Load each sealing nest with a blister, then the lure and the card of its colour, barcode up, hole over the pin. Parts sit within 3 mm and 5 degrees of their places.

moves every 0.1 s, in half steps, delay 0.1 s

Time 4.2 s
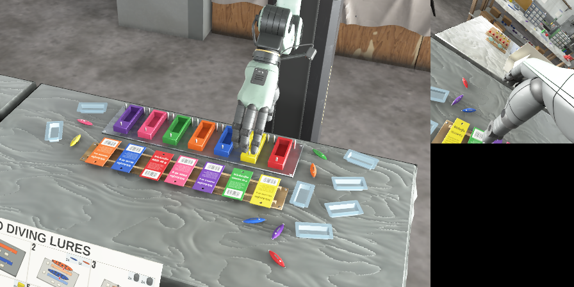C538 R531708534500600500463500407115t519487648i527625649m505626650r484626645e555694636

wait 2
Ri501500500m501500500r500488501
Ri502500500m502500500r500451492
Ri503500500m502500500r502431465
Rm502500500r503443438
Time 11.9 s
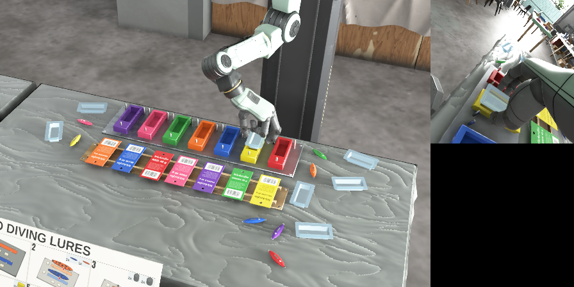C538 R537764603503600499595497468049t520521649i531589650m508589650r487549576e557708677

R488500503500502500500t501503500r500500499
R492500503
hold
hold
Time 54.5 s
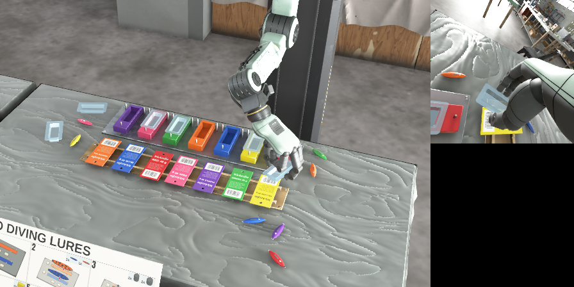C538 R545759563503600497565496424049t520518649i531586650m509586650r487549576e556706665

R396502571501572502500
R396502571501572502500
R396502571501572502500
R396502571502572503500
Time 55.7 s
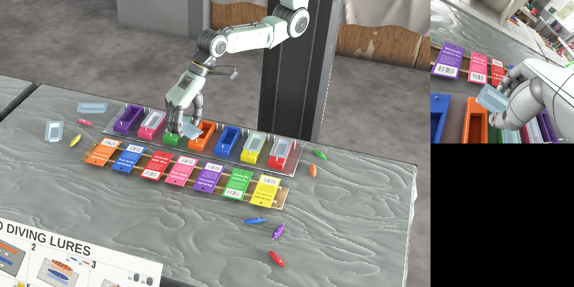C538 R477759609498600497420497440049t520518649i531586650m508586650r487549576e564710687

R395500570503574501500
R395500570502574503500
R395500570502572503500
R402500565504566502500
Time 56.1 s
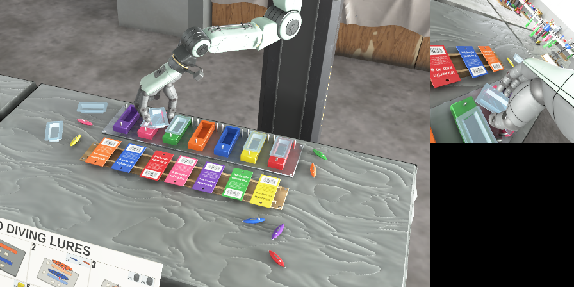C538 R457759622498600498401498484049t520518649i531586650m508586650r487549576e558709682

R415500556504558502500
R437508542503544501500
R458518528501528502500
R480524513502514503500
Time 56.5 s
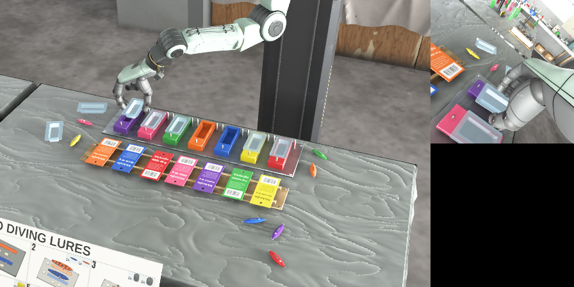C538 R438760635498600500404498529049t520518649i531586650m508586650r487549576e543706675

R495522503
R500514500
R500504500500500500500
hold
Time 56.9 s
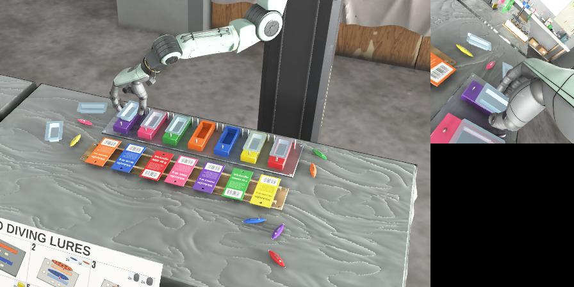C538 R436764636497600501405497532049t520518649i531586650m508586650r487549576e542705674

hold
R498500501500498500500
R496500501
R496500501500498500500
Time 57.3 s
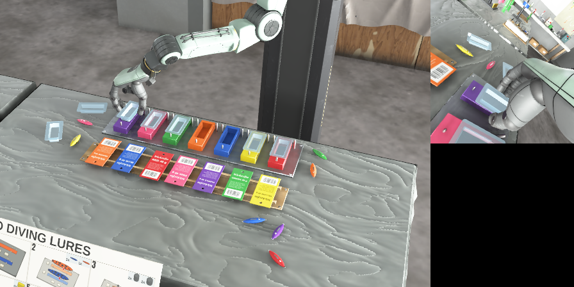C538 R436764637497600501405497532049t520518649i531586650m508586650r487549576e542705674

hold
hold
hold
R501500502
R499500503
